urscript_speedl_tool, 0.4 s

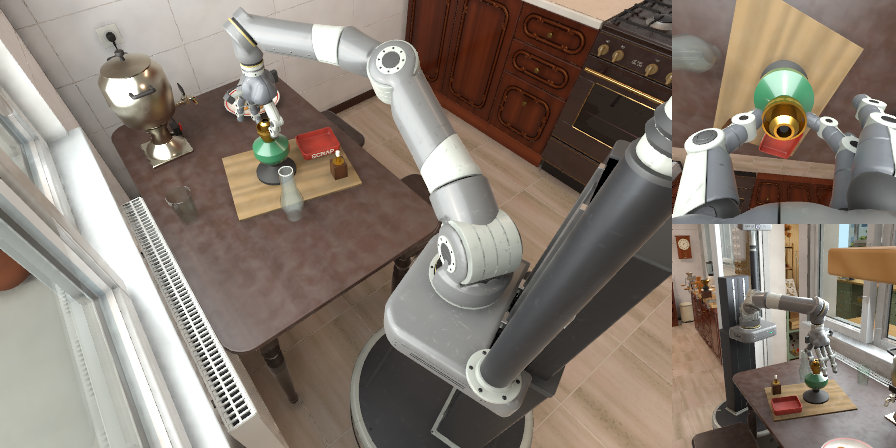R -241 713 951, 0 100 0, -66 0 75, 51, tips 0 -38 175, 30 97 175, 0 36 178, -30 99 175. Base. Camera 1656, -4 78 63, 100 5 0

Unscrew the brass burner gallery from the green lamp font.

speedl(in_tool([0.000, 0.000, -0.001, 0.02, -0.01, -1.84]), a=5)
rq_move(194)
set_thumb([0.000, 0.000, 0.000])
set_index([0.000, -0.004, 0.003])
set_middle([0.000, 0.000, 0.000])
set_ring([0.000, 0.000, 0.000])
set_base([0.000, 0.000, 0.000])
